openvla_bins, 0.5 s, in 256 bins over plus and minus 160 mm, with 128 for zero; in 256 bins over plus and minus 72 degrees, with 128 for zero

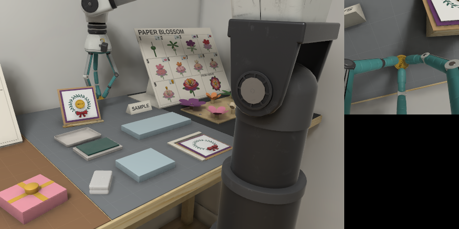R -246 -68 1002, -4 94 34, -100 -6 4, 14, tips 0 -13 198, 12 7 199, -12 7 198. Base. Camera 329, 4 -94 -33

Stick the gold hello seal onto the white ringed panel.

192 144 82 130 66 106 0 128 128 128 128 128 128 128 128 128 128 128 128
